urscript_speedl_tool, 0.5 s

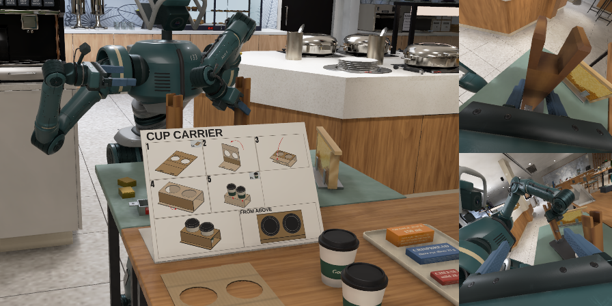R -304 244 1679, 88 7 47, 45 17 -87, 110. L 49 357 1779, 58 57 57, 70 0 -71, 40. Base. Camera 572, 1 27 96, 100 -3 0

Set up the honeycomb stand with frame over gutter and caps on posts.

speedl(in_tool([0.000, 0.000, 0.000, 0.00, 0.00, 0.00]), a=5) # right
rq_move(0) # right
speedl(in_tool([-0.022, 0.000, 0.015, 0.00, 0.00, 0.00]), a=5) # left
rq_move(195) # left
set_base([0.000, 0.000, 0.000])
